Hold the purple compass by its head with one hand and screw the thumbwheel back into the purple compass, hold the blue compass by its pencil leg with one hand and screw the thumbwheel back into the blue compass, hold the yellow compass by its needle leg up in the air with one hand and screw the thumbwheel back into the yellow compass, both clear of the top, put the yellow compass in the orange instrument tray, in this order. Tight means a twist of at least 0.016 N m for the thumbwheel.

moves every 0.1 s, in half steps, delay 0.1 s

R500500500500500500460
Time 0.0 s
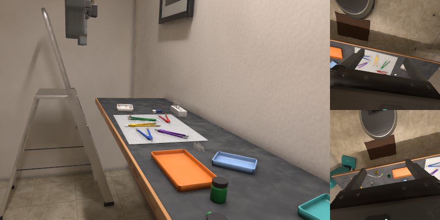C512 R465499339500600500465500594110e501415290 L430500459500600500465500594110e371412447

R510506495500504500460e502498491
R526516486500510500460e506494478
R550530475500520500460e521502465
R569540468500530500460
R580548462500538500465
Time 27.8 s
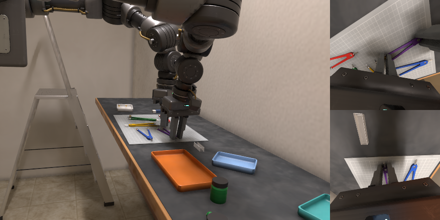C512 R508566440491598516414500450015e517480371 L499563463500600500454500411006e451464489

L499502499500580500500
L499502499500534500500
hold
hold
L501498499
L501494499
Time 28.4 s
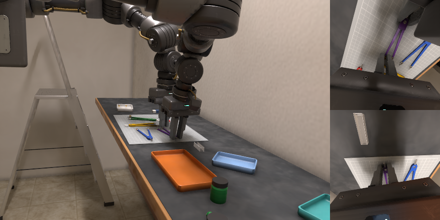C512 R508566440491598516414500450015e517480371 L499563463500600500419500442006e451464489

L501494499499500499500
hold
hold
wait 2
L499498499
L499496499
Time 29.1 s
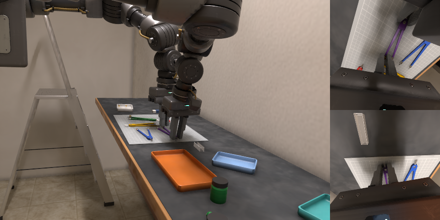C512 R508566440491598516414500449015e517480371 L499563463500600500419500442006e451464489

L500496500
hold
hold
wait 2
L500504500
L500510500
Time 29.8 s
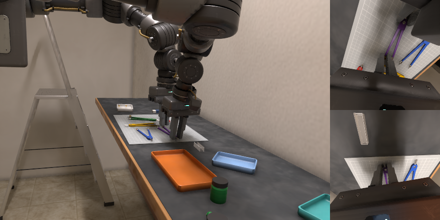C512 R508566440491598516414500450015e517480371 L499562463500600500419500442006e451463489

hold
hold
hold
L499500499500500500510
L499500499500500500507
hold
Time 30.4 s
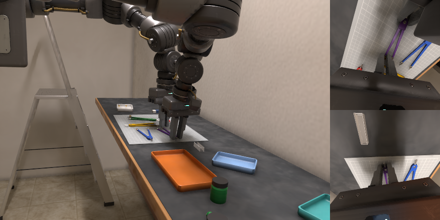C512 R508566440491598516414500449015e517480371 L499563463500600500419500442007e451464489

L500500500
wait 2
L501500501500450500500
L502500504500400500500
L502500507500374500500
L500500506500372500500
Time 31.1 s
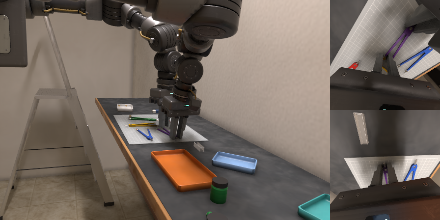C512 R508566440491598516414500449015e517480371 L499563463500600500441500419013e451467490

L499500504500372500500
L497500503500370500500e496512507
L497500503500370500500e503504503
L496500502500370500500e500498503
L497500500499370501500e499498501
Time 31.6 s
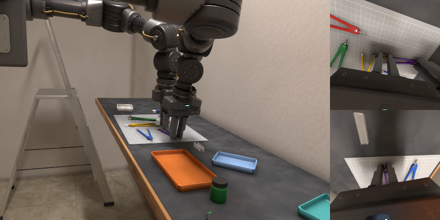C512 R508566440491598516414500449015e517480371 L499563464500600500547500412013e450472493

L497500500499370501500e503496500
L499498499500370500500e504498498
L499498499500372500500e501500501
L499500499500370500500e499504501
L499500499500370500500e501500499
